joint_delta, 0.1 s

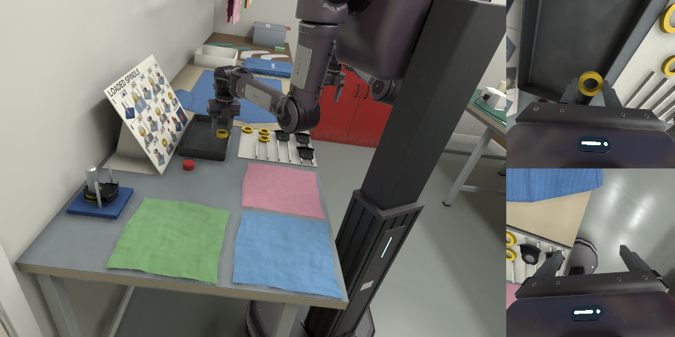R joints 14 -9 17 87 -57 -105 41, 494 -213 148, 0 0 -100, 0 -100 0, 110. L joints -3 -1 8 94 12 -90 -27, 431 287 72, 1 0 -100, -12 -99 0, 44. Torso joints 900. Base. Camera -538 678 606, 73 -41 -55, -42 -90 12

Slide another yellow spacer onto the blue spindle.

L484492578523504494488490 B500500500
